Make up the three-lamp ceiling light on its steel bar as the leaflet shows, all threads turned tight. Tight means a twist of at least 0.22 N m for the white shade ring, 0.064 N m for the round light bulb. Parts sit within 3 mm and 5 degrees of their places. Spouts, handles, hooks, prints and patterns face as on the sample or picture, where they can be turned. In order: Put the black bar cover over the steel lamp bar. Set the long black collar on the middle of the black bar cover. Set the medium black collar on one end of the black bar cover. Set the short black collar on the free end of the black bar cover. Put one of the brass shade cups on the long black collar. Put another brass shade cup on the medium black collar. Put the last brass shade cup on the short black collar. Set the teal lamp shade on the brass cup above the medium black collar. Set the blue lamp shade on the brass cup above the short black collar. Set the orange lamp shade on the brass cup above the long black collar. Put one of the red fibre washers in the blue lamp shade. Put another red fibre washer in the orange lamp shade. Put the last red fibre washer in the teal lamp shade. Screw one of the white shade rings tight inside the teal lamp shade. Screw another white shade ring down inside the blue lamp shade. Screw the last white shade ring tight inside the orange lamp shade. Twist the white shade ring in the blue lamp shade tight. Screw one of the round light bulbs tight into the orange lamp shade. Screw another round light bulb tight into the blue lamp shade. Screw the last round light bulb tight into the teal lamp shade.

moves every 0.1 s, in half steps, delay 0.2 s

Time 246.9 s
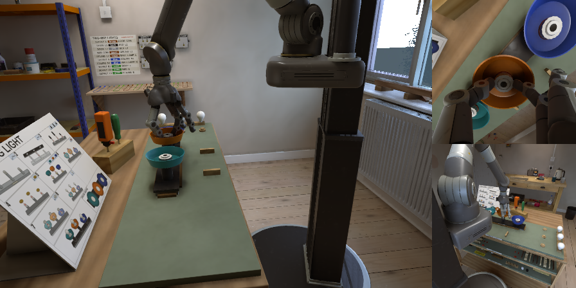C521 R456580497500600500577500563035t500469676i530603673m500527678r470597675e511432472

R502500500500598500500
R502498500500578500500
R502498500500544500500
hold
hold
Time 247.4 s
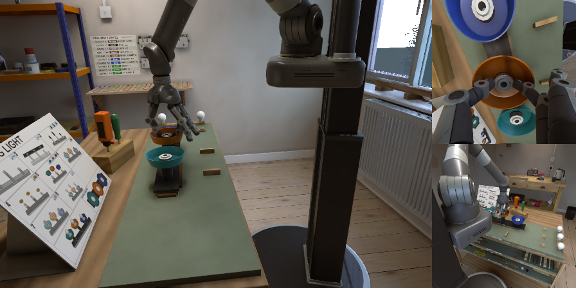C521 R456580497500600500596500472035t500469676i530603673m500528678r470595676e513440459

R502498500500496500500t500511497i500503498m500485496
R502498500500492500500t500504499i500501499m500495499
R502496500500484500500t500499500i500501500m500501500
R502496500500472500500t500498500m500502500
R502496500500446500500t500497500m500503500e495476531
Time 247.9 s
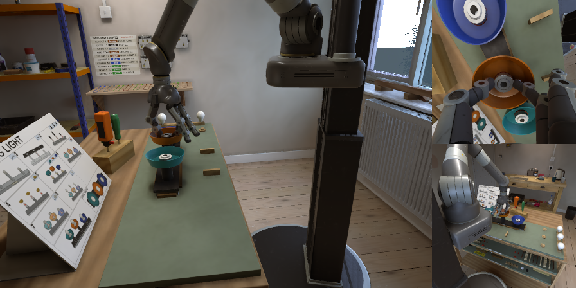C521 R456580497500600500595500468036t500469676i530602674m500528678r470595676e514441458

R502496500500418500500t500497500i500501500m500504500
R500498502500398500500t500497500i500502499r500504498
R500500502500390500500t500498500i500507496r500510495
R500500500500386500500t500499500i500509494r500514493
R498498500500384500500i500509494r500512493
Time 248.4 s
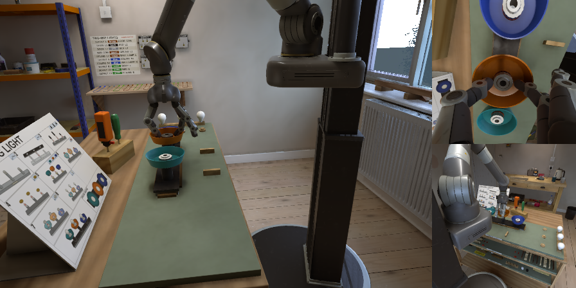C521 R456579497500600500596500529045t500464676i530604673m500532678r470596676e512434467

R498498502500386500500i500508494r500509495
R500500502500386500500i500507495r500510493
R500500500500386500500i500509492r500510492
R500500500500386498500i500509492r500509493
R500498500500386498500i500507494r500507494
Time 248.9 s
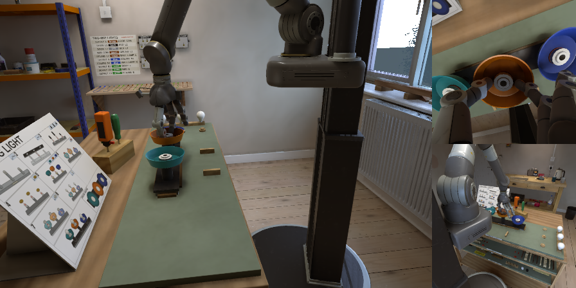C521 R456580497500600500516500599046t500464676i530614666m500533678r470614666e509428482

R498500500498386500500i500505496
R500500500498386500500r500502498
R500500500500388500500
R500500500500386500500r500501499
R500500498500386498500
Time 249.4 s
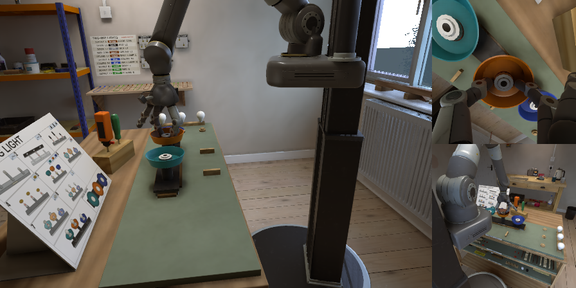C521 R456580497500600500419500558046t500464676i530625657m500533678r470623658e507426496

R500500500500388498500
R500500500500390500500
R502500500500402500500
R502502500500422500500m500501500
R500502500500456500500
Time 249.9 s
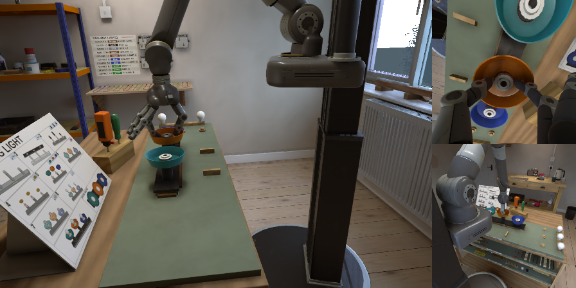C521 R455579497500600500411500453046t500464676i530625657m500533678r470624657e505426508

hold
hold
hold
Rt500506500m500495500
R500502500500504500500
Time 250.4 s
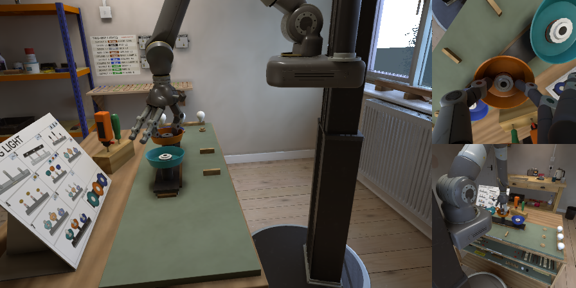C521 R456580497500600500435500424047t500464676i530625657m500534678r470624657e505426512

R500502500500512500500t500506500m500495500
R500500500500524500500t500501500m500495500
R500500500500558500500t500506498i500499501m500492498r500498502
R500500500500594500500t500511497i500495504m500485495r500495504
R500500500500612500500t500515495i500491507m500479492r500493506
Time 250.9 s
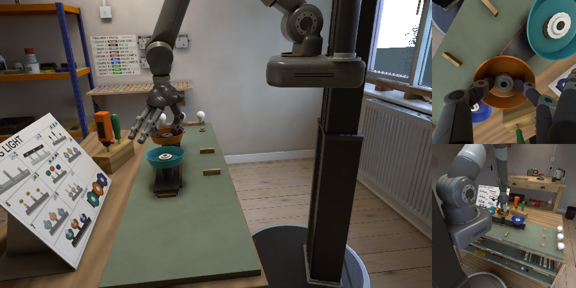C521 R456580497500600500428500431038t500468677i530625657m500530679r470624657e505426511

R500500502500614500500i500492506m500480493r500492506
R500500502500612500500t500515495i500492506m500479493r500492506
R500498502500612500500t500514496i500492505r500492506
R502498502500612500500i500492505r500492505
R502500502500612500500i500492505r500492505
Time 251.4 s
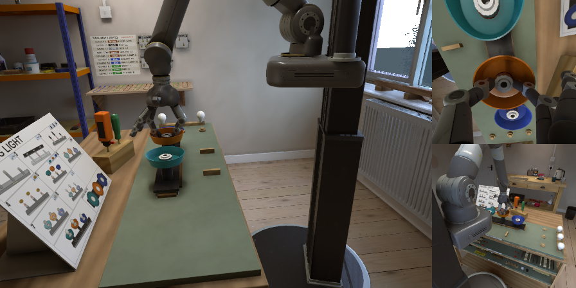C521 R455580497500600500403500526035t500470676i530615665m500528678r470615664e506426500

R502498502500614500500i500492505r500492505
R502498502500614500500i500492505r500492505
R502500502502612500500i500491504r500492504
R504498501502612500500i500493503r500492504
R504498501500612500500i500495502r500494503
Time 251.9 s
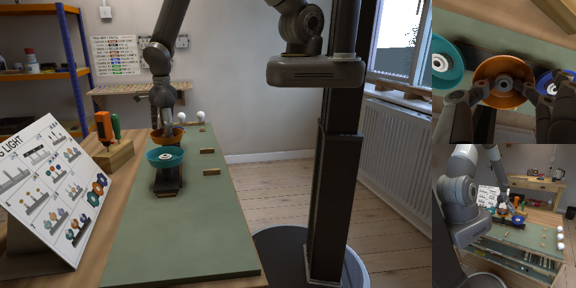C521 R455580497500600500490500600035t500470676i530601673m500528678r470602673e508428484

R504500499500612500500
R504498499500614500500
R504498499500614500500
R504500499500612500500
R504500499500610500500
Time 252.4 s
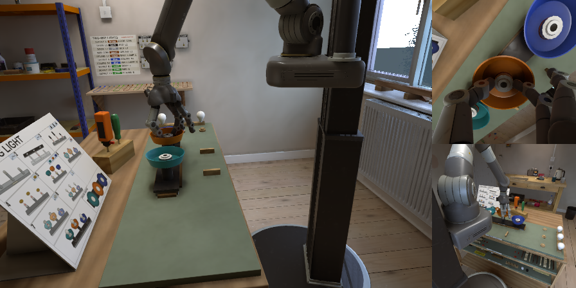C521 R456580497500600500578500563035t500469676i530595676m500527678r470595676e510432473

R502498498500598498500
R502498498500578498500
R502498498502542500500
R502498498502512500500
hold
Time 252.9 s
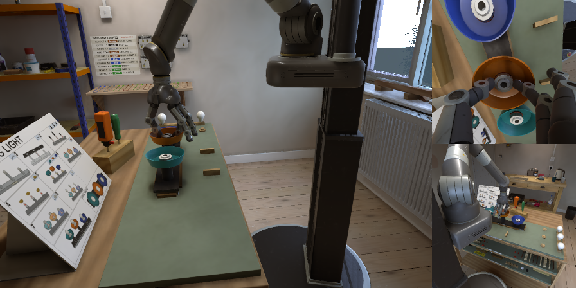C521 R456580497500600499596500471035t500469676i530595676m500528678r470595676e513440459

hold
R502498500500496500500t500507498m500489497
R502498500500492500500t500499500m500499500
R502498500500484500500t500498500m500501500
R502496500500472500500t500498500m500503500
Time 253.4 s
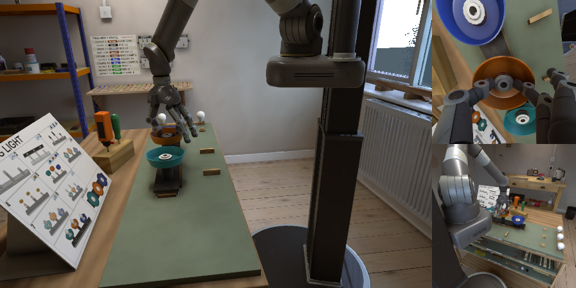C521 R456580497500600500594500466035t500469676i530595676m500528678r470595676e514441458

R502496500500446500500t500497500m500504500
R502498502500418500500t500497500m500504500
R500498502500398498500
R500500502500390498500
R498500500498386500500
